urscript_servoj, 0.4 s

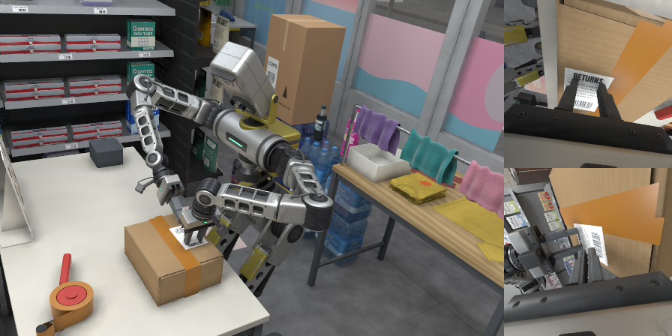R joints 115 20 -129 114 -128 -5 -42, 381 99 140, 6 85 -52, -4 -52 -85, 4. L joints 99 62 -97 116 -74 75 -42, 389 191 120, -2 -31 -95, 100 -7 0, 33. Torso joints 329. Base. Camera 1025 1114 956, -59 -66 -46, -78 62 12
servoj([2.0074, 0.3519, -2.2469, 1.9817, -2.2305, -0.0932, -0.7310]) # right
rq_move(246) # right
servoj([1.7217, 1.0772, -1.6977, 2.0169, -1.2947, 1.3102, -0.7374]) # left
rq_move(179) # left
set_torso([0.329])
set_base([0.000, 0.000, 0.0000])

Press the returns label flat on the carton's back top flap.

servoj([2.0573, 0.2315, -2.2695, 1.9251, -2.1903, -0.0918, -0.6759]) # right
rq_move(255) # right
servoj([1.7155, 1.0768, -1.7024, 2.0179, -1.3022, 1.3025, -0.7376]) # left
